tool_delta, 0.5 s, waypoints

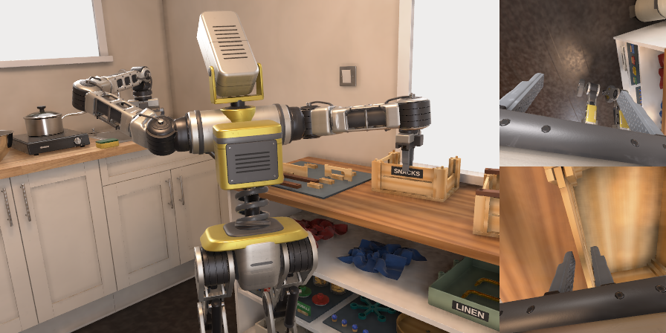R 521 403 1460, 0 100 0, 64 0 77, 25. L -400 258 1626, 0 100 0, 98 0 21, 110. Base. Camera 509, -1 25 97, 100 6 0

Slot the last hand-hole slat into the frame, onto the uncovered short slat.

R530506449500500502500 B500500500
